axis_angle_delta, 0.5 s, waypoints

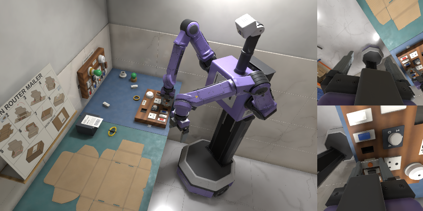R 363 -253 66, -1 0 -100, 74 -68 -1, 51. L 554 141 273, 0 0 -100, 0 -100 0, 94. Base. Camera 1050 704 1162, -39 -60 -69, -87 48 7

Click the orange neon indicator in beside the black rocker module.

right position: 0.0 0.0 -1.0; gripper: 4.1
left position: -0.1 0.0 0.0
base: 0.0 0.0 0.0
